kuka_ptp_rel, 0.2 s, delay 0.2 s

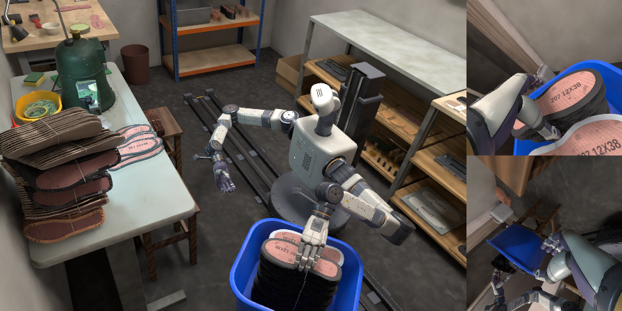R joints 72 52 -78 105 -42 40 -72, 519 -25 539, -3 95 31, 11 31 -94, 47, tips 15 16 124, 21 78 125, 4 78 125, -13 78 122, -28 80 110. L joints 142 78 -109 106 64 -94 59, 502 502 701, 19 12 -97, -74 -64 -22, 96, tips 15 16 121, 21 -109 122, 4 -110 123, -13 -111 119, -27 -103 103. Torso joints 141. Base. Camera 1061 992 1706, -37 -66 -65, -90 44 6

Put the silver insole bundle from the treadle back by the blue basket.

R: GRIP(46.7)
L: PTP_REL {A1 2.09, A2 1.08, A3 1.93, A4 3.07, A5 -1.29, A6 -3.22, A7 -0.33}
